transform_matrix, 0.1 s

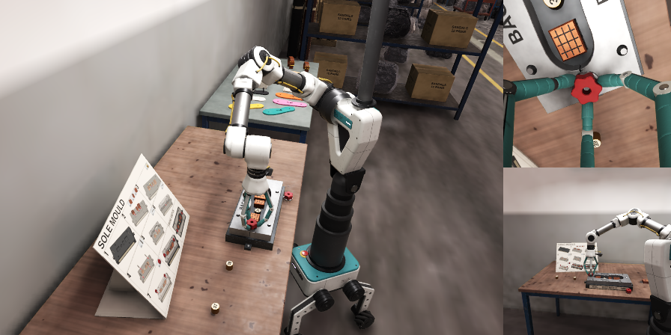R 495 165 81, 0 0 -100, -8 100 0, 29, tips 0 -21 199, 17 11 199, -18 11 199. Base. Camera 876 993 900, -34 -77 -55, -93 36 7
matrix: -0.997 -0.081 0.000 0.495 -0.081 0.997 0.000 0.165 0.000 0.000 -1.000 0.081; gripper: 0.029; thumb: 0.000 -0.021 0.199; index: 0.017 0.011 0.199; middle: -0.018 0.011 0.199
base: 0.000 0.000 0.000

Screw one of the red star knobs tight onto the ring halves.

matrix: -0.999 -0.040 0.000 0.495 -0.040 0.999 0.000 0.165 0.000 0.000 -1.000 0.082; gripper: 0.014; thumb: 0.000 0.004 0.191; index: -0.006 -0.007 0.189; middle: 0.006 -0.013 0.186
